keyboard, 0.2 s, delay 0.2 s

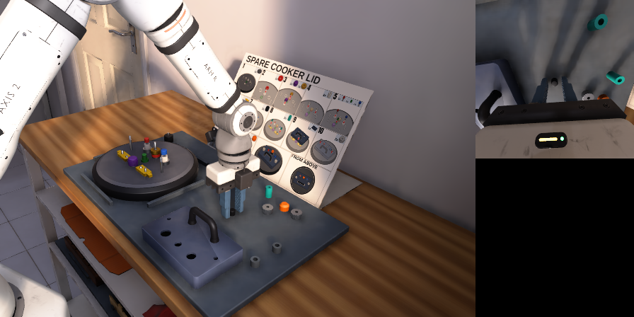R 3 526 720, 0 100 0, 78 0 63, 27. Base. Camera 557, 1 48 87, 100 -3 0

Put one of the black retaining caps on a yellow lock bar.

> x27
